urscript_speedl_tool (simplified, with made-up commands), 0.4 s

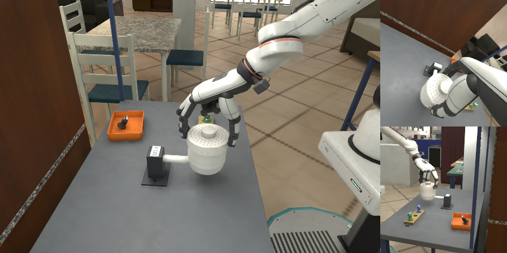R 61 407 580, 0 100 0, -94 0 35, 107, tips 21 3 177, 34 131 178, 9 131 178, -15 61 79, -31 60 72. Base. Camera 563, 1 55 84, 100 -3 0

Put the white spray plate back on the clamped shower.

speedl(in_tool([-0.002, 0.002, 0.002, 0.00, 0.01, 1.60]), a=5)
rq_move(84)
set_thumb([0.000, -0.001, 0.000])
set_index([0.000, 0.000, 0.000])
set_middle([0.000, 0.000, 0.000])
set_ring([0.000, 0.000, 0.000])
set_little([0.000, 0.000, 0.000])
set_base([0.000, 0.000, 0.000])
